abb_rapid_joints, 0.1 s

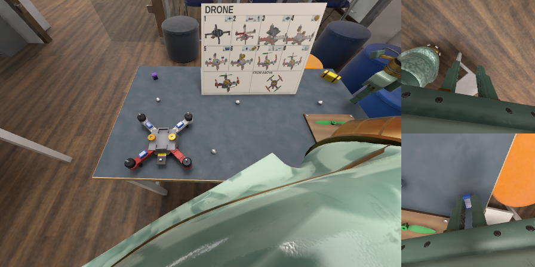R joints 132 111 -112 61 113 -111 -8, 191 -776 35, 0 -1 -100, -6 -100 1, 13. L joints 75 82 -56 94 130 -124 -34, 437 519 121, 0 0 -100, 100 3 0, 31. Torso joints 277. Base. Head -29 60. Camera 150 -32 435, 44 -24 -87, -48 -88 0
T_ROB_R: MoveAbsJ [132.0,110.6,-112.4,61.2,112.8,-111.4,-7.9], vmax, fine, tool0;
T_ROB_R: g_MoveTo 12.8;
T_ROB_L: MoveAbsJ [75.3,81.6,-55.9,94.4,130.3,-123.8,-33.6], vmax, fine, tool0;
T_ROB_L: g_MoveTo 31.0;
Set_torso [277.3];
Set_base [0.0,0.0,0.0];
Set_head [-28.5,60.2];

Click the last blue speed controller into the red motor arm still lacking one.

T_ROB_R: MoveAbsJ [126.5,113.0,-104.1,72.4,117.2,-119.0,2.5], vmax, fine, tool0;
T_ROB_R: g_MoveTo 0.0;
T_ROB_L: MoveAbsJ [75.3,81.6,-55.9,94.3,130.2,-123.8,-33.7], vmax, fine, tool0;
Set_base [0.1,-0.1,0.0];
Set_head [-28.4,60.1];
